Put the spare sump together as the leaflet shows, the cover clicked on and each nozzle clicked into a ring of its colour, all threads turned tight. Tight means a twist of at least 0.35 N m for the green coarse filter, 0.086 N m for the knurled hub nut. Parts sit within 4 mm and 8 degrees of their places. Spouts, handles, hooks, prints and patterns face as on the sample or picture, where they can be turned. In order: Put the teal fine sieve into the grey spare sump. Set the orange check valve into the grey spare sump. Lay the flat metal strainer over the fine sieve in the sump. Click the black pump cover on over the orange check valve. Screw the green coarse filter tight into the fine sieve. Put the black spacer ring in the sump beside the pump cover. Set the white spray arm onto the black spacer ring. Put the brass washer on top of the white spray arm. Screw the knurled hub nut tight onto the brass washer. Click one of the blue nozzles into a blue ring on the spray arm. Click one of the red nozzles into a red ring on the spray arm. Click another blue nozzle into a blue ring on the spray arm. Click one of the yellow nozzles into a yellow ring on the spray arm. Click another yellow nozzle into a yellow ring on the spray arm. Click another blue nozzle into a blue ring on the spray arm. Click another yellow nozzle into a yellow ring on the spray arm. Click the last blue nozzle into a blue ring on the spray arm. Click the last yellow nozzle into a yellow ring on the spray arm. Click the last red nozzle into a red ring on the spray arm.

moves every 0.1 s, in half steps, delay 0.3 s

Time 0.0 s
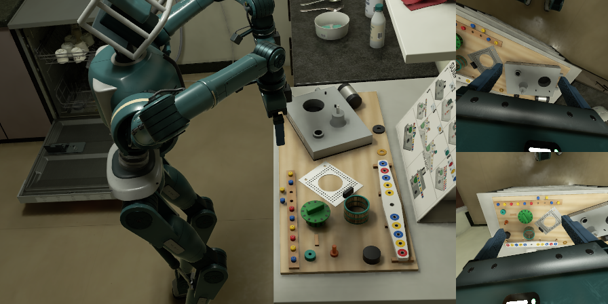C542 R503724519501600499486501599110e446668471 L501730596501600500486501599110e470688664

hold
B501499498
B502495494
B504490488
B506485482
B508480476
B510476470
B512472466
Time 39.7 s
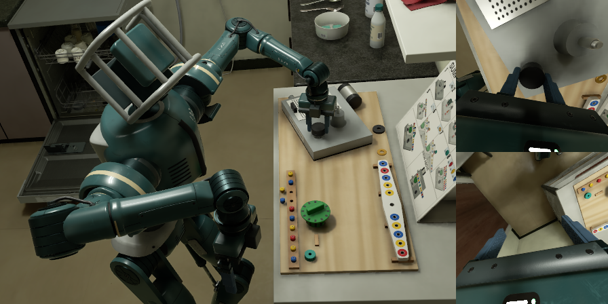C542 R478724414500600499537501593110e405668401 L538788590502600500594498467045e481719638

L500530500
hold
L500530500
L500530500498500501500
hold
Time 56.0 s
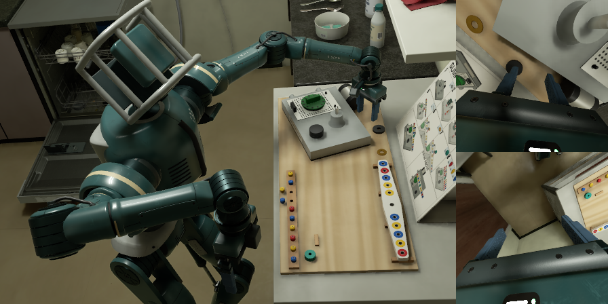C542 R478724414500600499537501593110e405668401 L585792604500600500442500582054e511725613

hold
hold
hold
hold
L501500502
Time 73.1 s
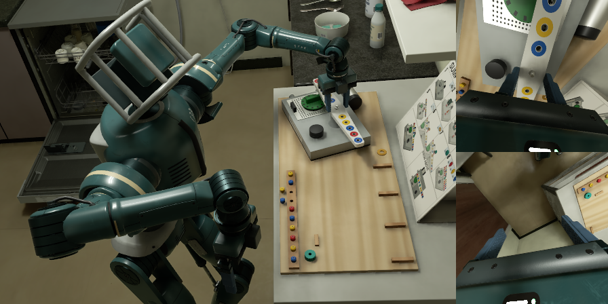C542 R478724414500600499537501593110e405668401 L556773601501600500597499525042e488718634

L583514421
L577534423
L567552434
L557570446
L543590461
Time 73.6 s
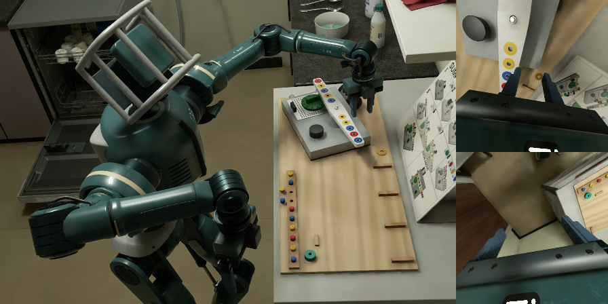C542 R478724414500600499537501593110e405668401 L576773582501600500597500524042e509718617

L528598474
L514584488
L503558497
L500530500
L500510500
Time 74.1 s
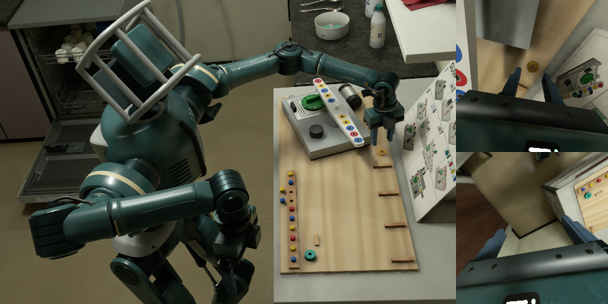C542 R478724414500600499537501593110e405668401 L586795572500600500597500524042e518727603

hold
hold
L501504502
L501508502
L500512500
L500514500
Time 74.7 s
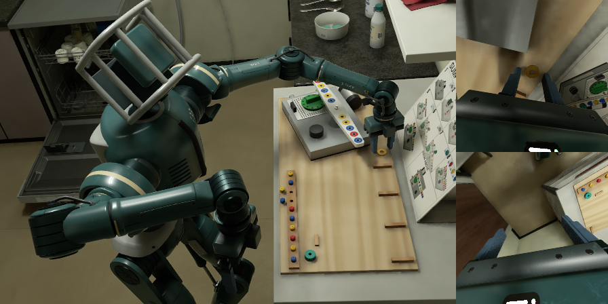C542 R478724414500600499537501593110e405668401 L586799573501600500597499524042e518728602

L500512500
L500508500500500500480
hold
hold
hold
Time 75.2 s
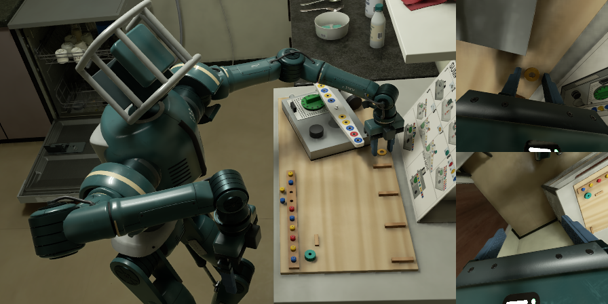C542 R478724414500600499537501593110e405668401 L586802573501600500597499524042e518730601

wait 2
L500498500
L500492500
L500480503
L495444507
L488408513
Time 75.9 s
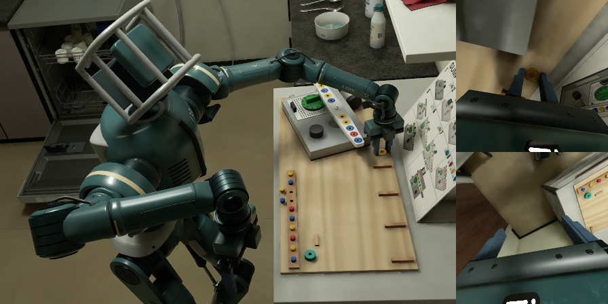C542 R478724414500600499537501593110e405668401 L586801573501600500597499524029e518729601

L471396528
L451406545
Re500500500 L431428564498500501504e439468582
L417448579e424478586
L411466584e413490583
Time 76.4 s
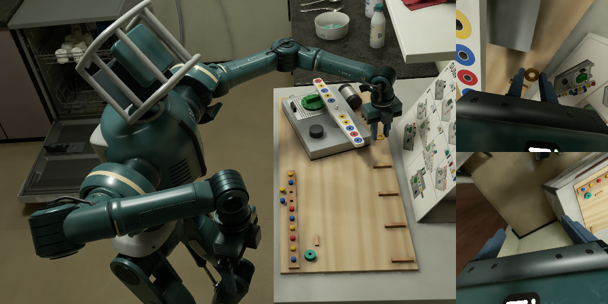C542 R478724414500600499537501593110e405668401 L581782577502600500597498524029e512721613

L413478583
L428494567
L450504549
L474506525
hold
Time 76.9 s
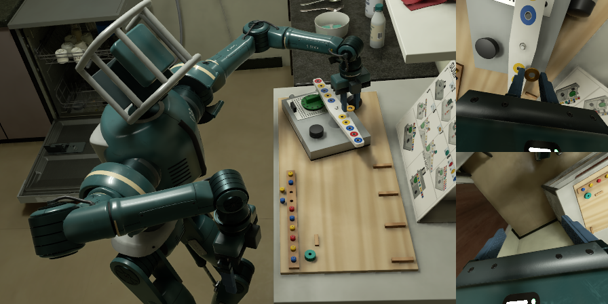C542 R478724414500600499537501593110e405668401 L560771598502600499597498524029e490718633

hold
hold
L500502500
L500506500
L498510501
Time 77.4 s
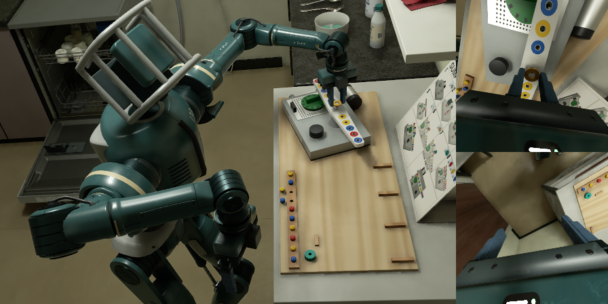C542 R478724414500600499537501593110e405668401 L555771603501600499597499524029e486718635

L498512501
L498512501
L500510500502500499500
L500510500
L500512500
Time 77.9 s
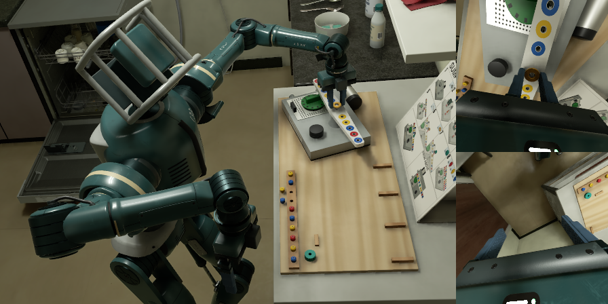C542 R478724414500600499537501593110e405668401 L554774603501600499597499524029e486718635

L501512502
hold
L500502500
hold
hold
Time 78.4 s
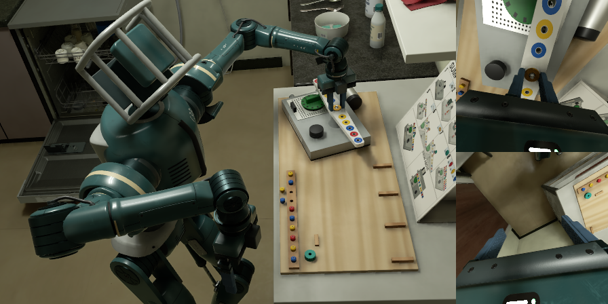C542 R478724414500600499537501593110e405668401 L555776603501600500597499524029e486718635

L500502500500500500510
L500502500500500500509
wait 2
L499500498
L499492498
L497480490500502500504
L490468464500508500500
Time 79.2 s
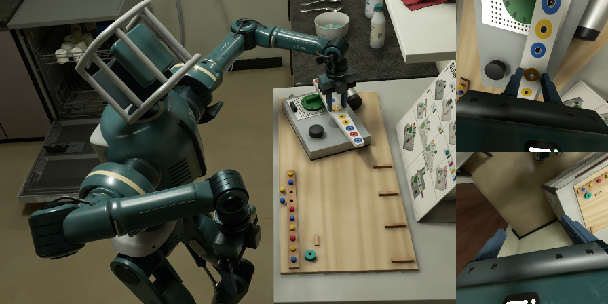C542 R478724414500600499537501593110e405668401 L555776603502600500597498524037e486718635

L482470433500516500500
L474490406500524500500
L469512390500528500500
L466524384501532502500
L465526385498534501500e551500464
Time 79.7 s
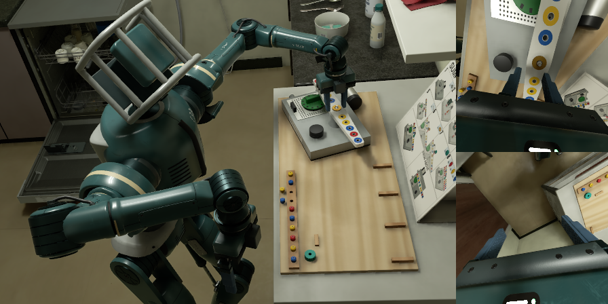C542 R478724414500600499537501593110e405668401 L552771592502600500599498516041e489718633

L465526385498536501500e556500457
L467526386500536500500e559504449
L467526386500538500500e563508438
L467524386498540501500
L467526386498540501500
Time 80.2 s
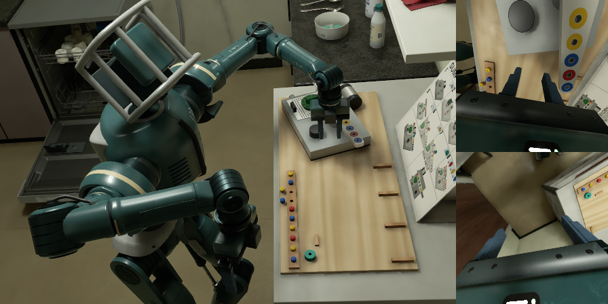C542 R478724414500600499537501593110e405668401 L542777561501600500599499484041e504719623

L467528386500538500500
L466526384500538500500
L465526385497538500500
L466526387497538500500e536514395
L467526386500536500500e530512387
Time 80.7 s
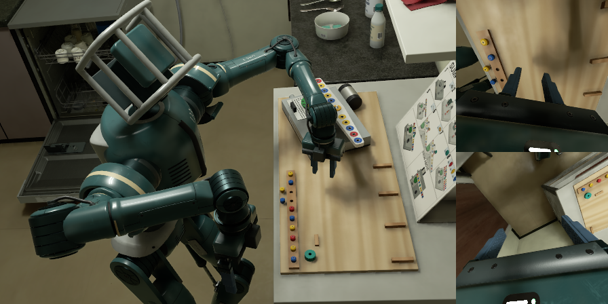C542 R478724414500600499537501593110e405668401 L533784529501600501586500450041e520723600

L467526386500534500500e520516385
L466526387500532500500e510518386
L467526388499530498500e500518387
L469524397497526500500e492516399
L476518420498520501500
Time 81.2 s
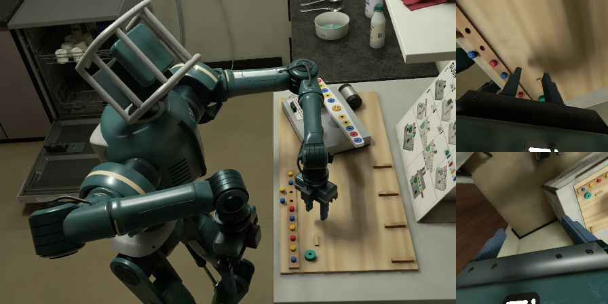C542 R478724414500600499537501593110e405668401 L524792498500600500564500423041e527728569

L484510448500512500500
L493504477499506498500
hold
L501500502
hold
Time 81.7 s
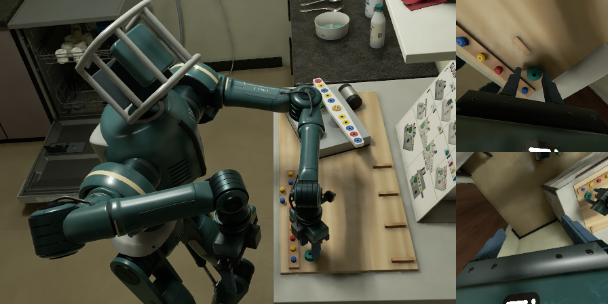C542 R478724414500600499537501593110e405668401 L518796476501600500549500413041e524730550

L502504499
L502512499
L502518499498500501500
L500520500
L500516500
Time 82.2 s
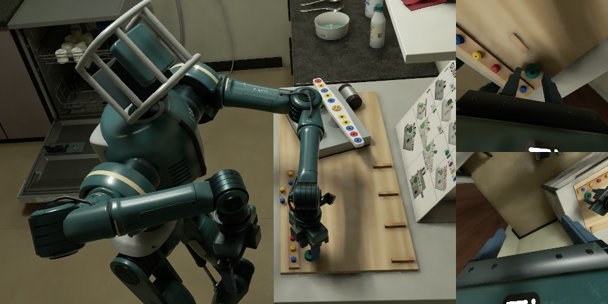C542 R478724414500600499537501593110e405668401 L518797476501600500548499413041e524731550

L500510500
L500504500500500500479
hold
hold
hold
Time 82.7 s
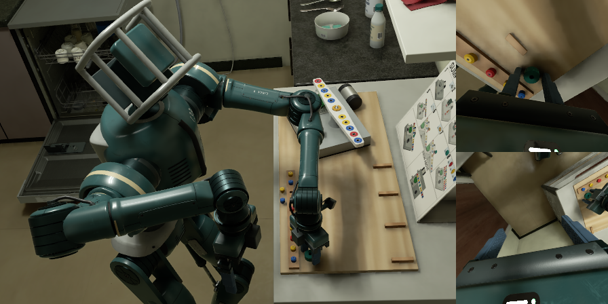C542 R478724414500600499537501593110e405668401 L518801476500600499548499412041e524733550

hold
hold
L500498500
L500492500
L503478510500496500500
L511458538500488500500
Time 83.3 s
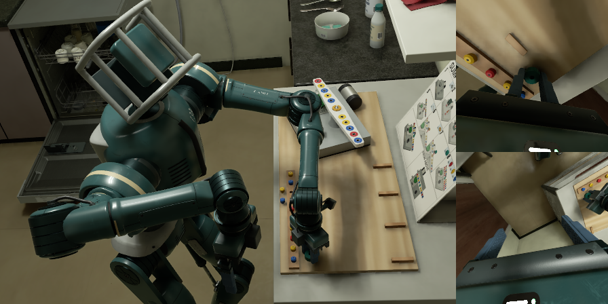C542 R478724414500600499537501593110e405668401 L518801476500600499548499413029e524733550

L520448570500478500500
L528456597501468502500
L533470612501460502500
L535476615501454502500
L533478614501452502500
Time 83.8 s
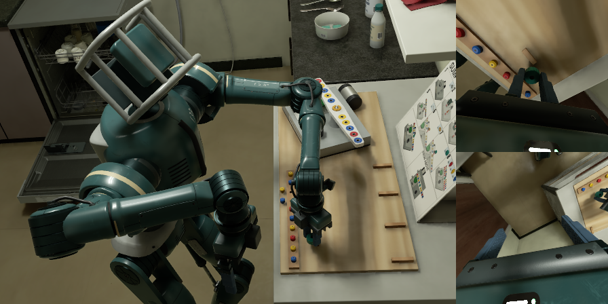C542 R478724414500600499537501593110e405668401 L522791490501600499562499421029e527728565

L533478614503450500500
L533478614502448499500e466482608
L533478614500446500500e458480605
L534478616501446502500e452480597
L534478616501446502500
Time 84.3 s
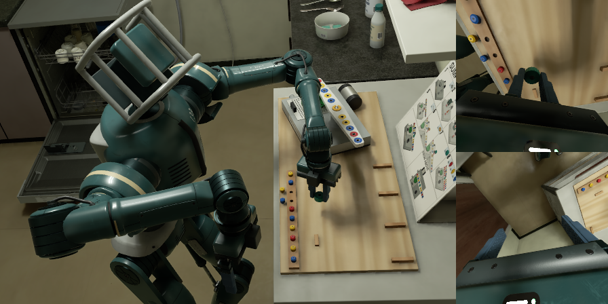C542 R478724414500600499537501593110e405668401 L531785521501600499590499457029e521724596

L534478613500446500500
L534478613500446500500
L535478615503446500500
L534478616503448500500
L533478614500450500500
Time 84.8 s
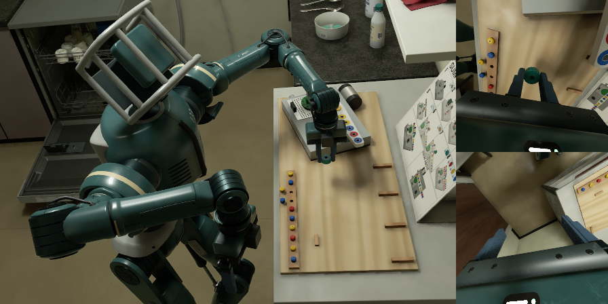C542 R478724414500600499537501593110e405668401 L540779553501600499600500508029e506720620

L533478614500452500500
L534478613502454499500
L534478613502456499500
L531482600500464500500
L523496575501474502500
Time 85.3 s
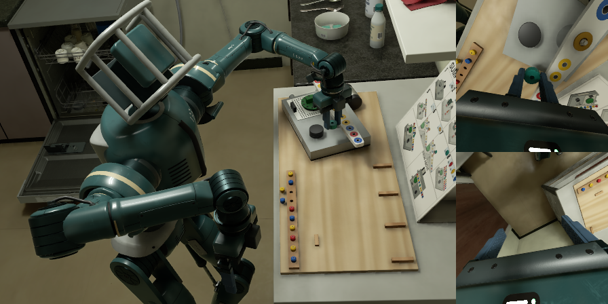C542 R478724414500600499537501593110e405668401 L550772585501600499585500552029e491719632

L513504549503484500500
L507504523
hold
hold
hold
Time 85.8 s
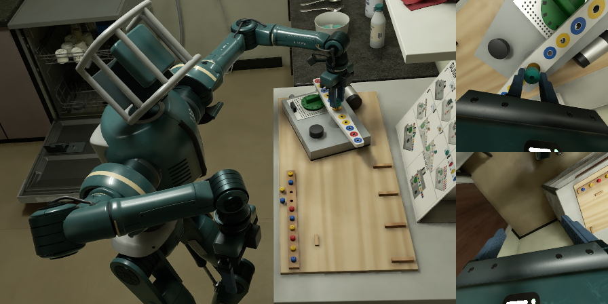C542 R478724414500600499537501593110e405668401 L555771603501600500572500570029e487718635

hold
hold
L500502497
hold
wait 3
L498502501
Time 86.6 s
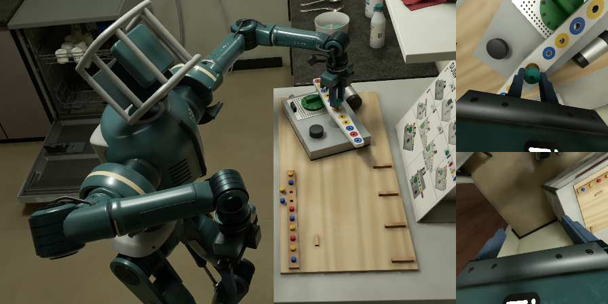C542 R478724414500600499537501593110e405668401 L555771602501600500572500569029e487718635

L498506501
L498510501
L500512503
L501510502
L500508500
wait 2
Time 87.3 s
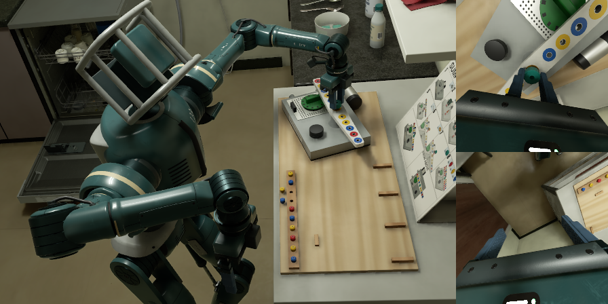C542 R478724414500600499537501593110e405668401 L555774603501600500572500569029e487719635

L500502500498526501500
L500502500498556501500
L500502500500586500500
L500502500500606500500
L500502500500616500500
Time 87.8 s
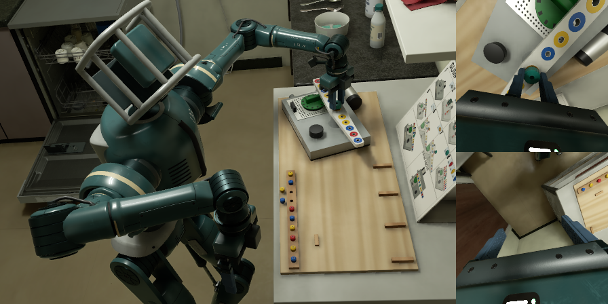C542 R478724414500600499537501593110e405668401 L555774603501600500584499554029e486719635

L500502500500618500500
L500504500500616500500
L500504500500616500500
L502504499500616500500
L502504499500618500500
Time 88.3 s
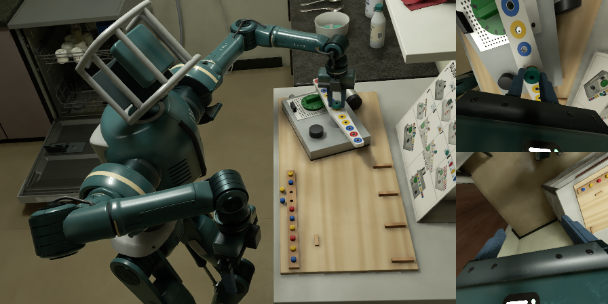C542 R478724414500600499537501593110e405668401 L555774603501600500588499453029e486719635

L502504499500618500500
L502504499500618500500
L502504499500618500500
L502504499500618500500e500494500
L500504497500618500500
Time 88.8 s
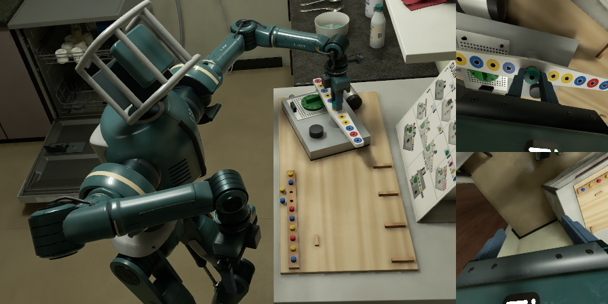C542 R478724414500600499537501593110e405668401 L555774603501600500499500400029e486719635

L500504497500618500500
L500504497500618500500
L500504497500616500500
L500504497500618500500
L500504497500618500500
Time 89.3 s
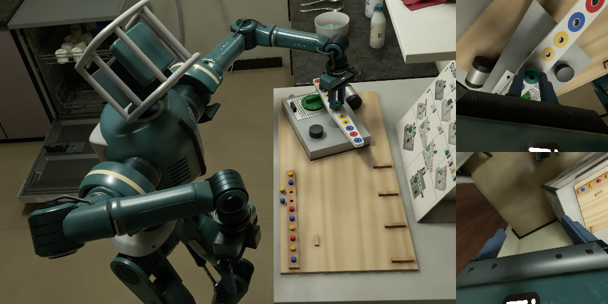C542 R478724414500600499537501593110e405668401 L555774603501600500410501456029e487718635

L500504497500618500500
L499504498500618500500
L499504498500618500500
L499504498498618501500
L499504498498618501500
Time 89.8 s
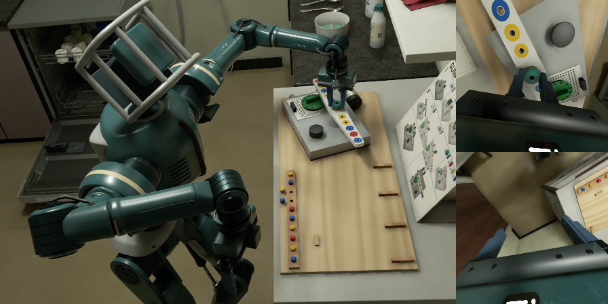C542 R478724414500600499537501593110e405668401 L555774603501600500420501560029e486719635

L499504498500614500500
L499504498500596500500
L499504498498570501500
L499504498498538501500
L499504498500514500500
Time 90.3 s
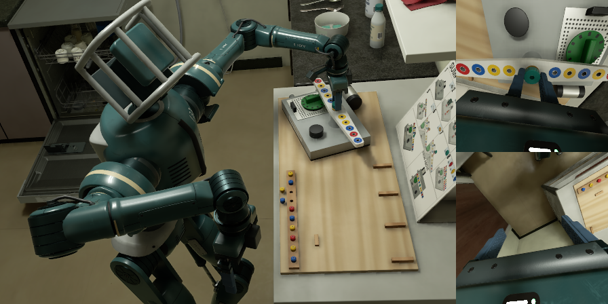C542 R478724414500600499537501593110e405668401 L555774603501600500511500599029e486719635

hold
hold
L499502498498498501510
L499500498498494501507
L500498500500472500500
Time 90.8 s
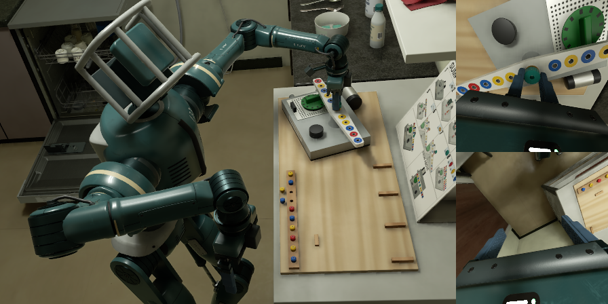C542 R478724414500600499537501593110e405668401 L555774603501600500528500596029e486719635

L500498500500444500500
L500500500500416500500
L500500500500394500500
L500500500500384500500
L500500500500382500500
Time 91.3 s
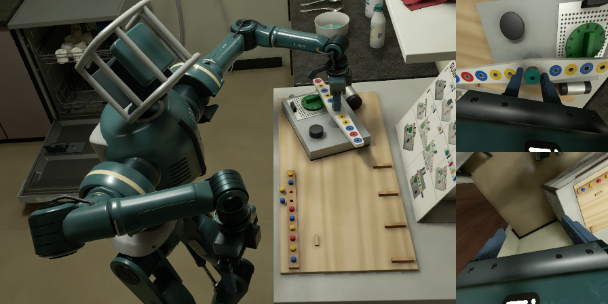C542 R478724414500600499537501593110e405668401 L554774602501600499489501599036e486719635

L500500500500382500500
L500500500500382500500
L500500500500382500500
L500500500500382500500
L502500499500382500500
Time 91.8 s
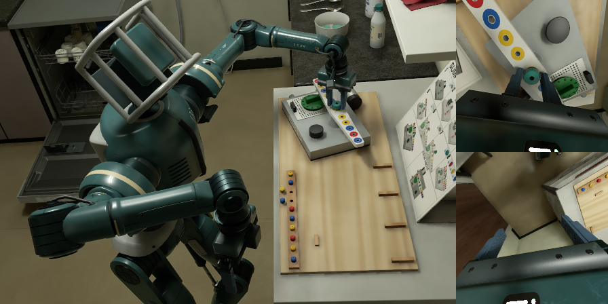C542 R478724414500600499537501593110e405668401 L555774602501600499407501536036e486719635

L502500499500382500500
L500500500500382500500
L500500500500382500500
L500500500500382500500
L501500502500382500500
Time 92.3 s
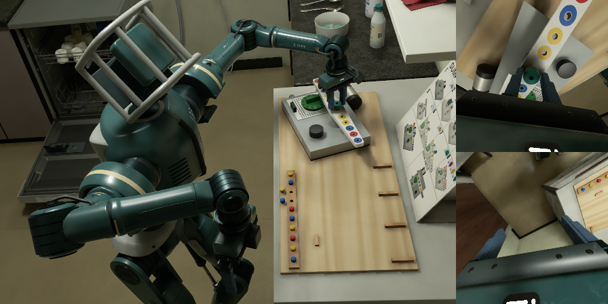C542 R478724414500600499537501593110e405668401 L555774602501600500426501432036e486719635

L501500502500382500500
L500500500500382500500
L500500500500382500500
L500500500500382500500
L500500500498382501500
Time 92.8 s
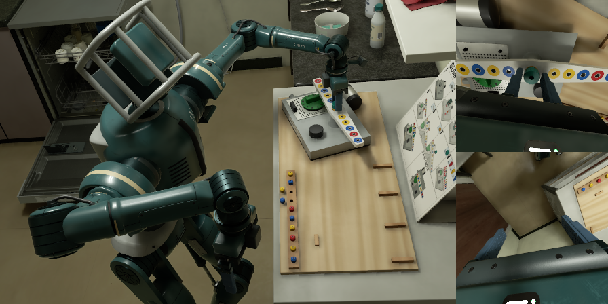C542 R478724414500600499537501593110e405668401 L555774603501600500528499404036e486719635

L500500500498382501500
L500500500500382500500
L500500500500380500500
L498500501500382500500
L498500501500386500500
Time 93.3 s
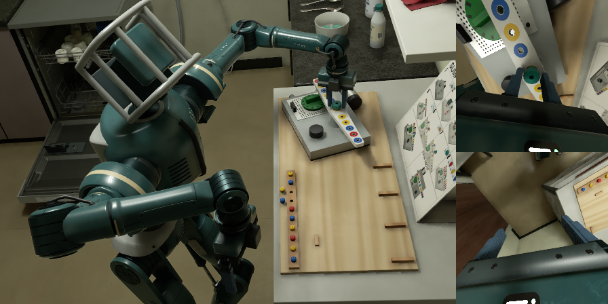C542 R478724414500600499537501593110e405668401 L555774603501600499598499482036e486720635

L500500500501404502500
L500500500500428500485
L500500500500460500500
hold
L500500500
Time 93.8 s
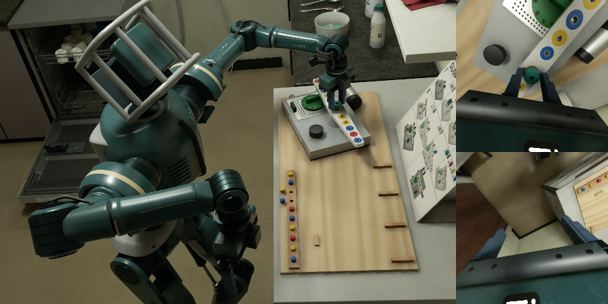C542 R478724414500600499537501593110e405668401 L555774603501600500573499569031e486720635

L500500500500504500500
L500500500500528500500
L500500500500556500500
L500500500500584500500
L500500500500606500500
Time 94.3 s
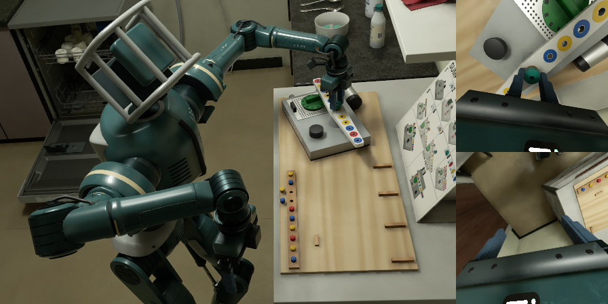C542 R478724414500600499537501593110e405668401 L555774603501600500574499567029e486720635

L500500500500616500500
L500500500500618500500e502494499
L500500500500618500500
L502500499500618500500
L502500499500618500500
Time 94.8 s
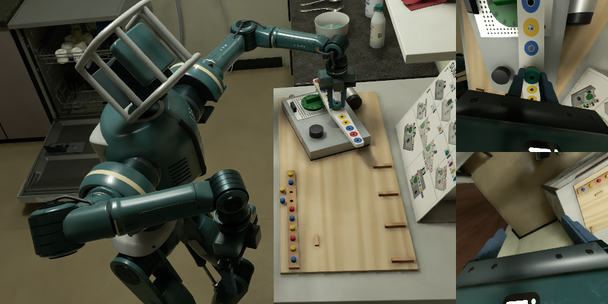C542 R478724414500600499537501593110e405667401 L555774603501600499597499478029e486719635

L502500499500620500500
L502500499500620500500
L500500497500618500500
L500500497500618500500
L500500497499618498500
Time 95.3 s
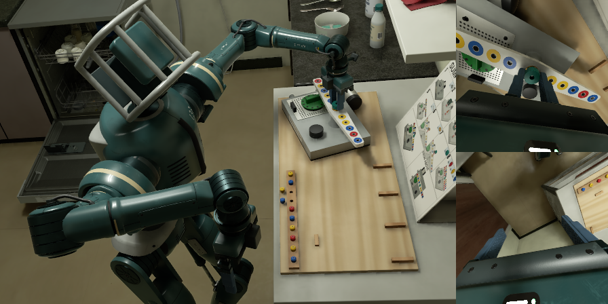C542 R478724414500600499537501593110e405667400 L555774603501600500523499403029e487719635

L500500497499618498500
L500500497500618500500
L500500497500620500500
L499500498499620498500
L499500498499618498500
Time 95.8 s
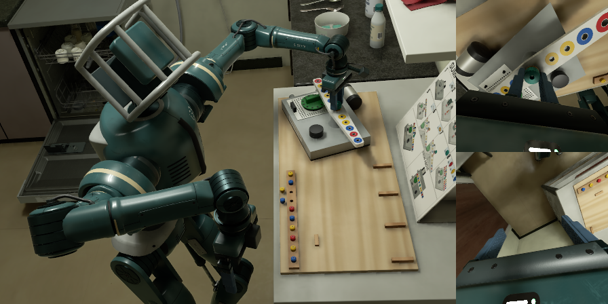C542 R478724414500600499537501593110e405667400 L555774603501600500424501435029e487719635

L499500498500618500500
L499500498500618500500
L499500498500618500500
L499500498500618500500
L499500498498618501500
